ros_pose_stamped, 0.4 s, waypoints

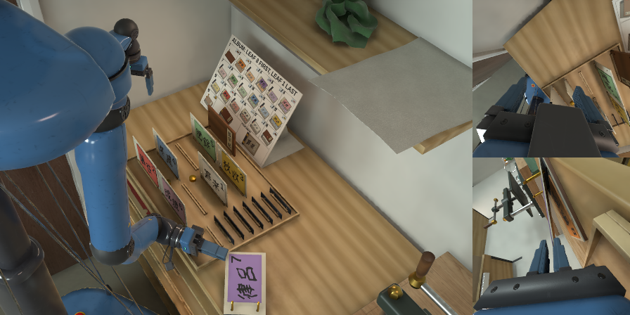R 239 -399 868, 11 -99 -10, 27 12 -96, 14. L 596 125 1026, 0 0 -100, 26 -96 0, 94. Base. Camera -505 -810 2136, 62 31 -72, 46 -89 1
right_pose: {position: {x: 0.2393, y: -0.3991, z: 0.8681}, orientation: {x: 0.064, y: 0.739, z: -0.658, w: 0.130}}
right_gripper: {position: 0.0136}
left_pose: {position: {x: 0.5960, y: 0.1251, z: 1.0256}, orientation: {x: 0.991, y: 0.133, z: 0.001, w: 0.001}}
left_gripper: {position: 0.0940}
base: {forward: 0.0000, left: 0.0000, turn_left: 0.000}

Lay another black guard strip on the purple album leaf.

right_pose: {position: {x: 0.2219, y: -0.3437, z: 0.8890}, orientation: {x: 0.260, y: 0.787, z: -0.542, w: 0.137}}
right_gripper: {position: 0.0135}
left_pose: {position: {x: 0.5962, y: 0.1250, z: 1.0255}, orientation: {x: 0.991, y: 0.133, z: 0.001, w: 0.001}}
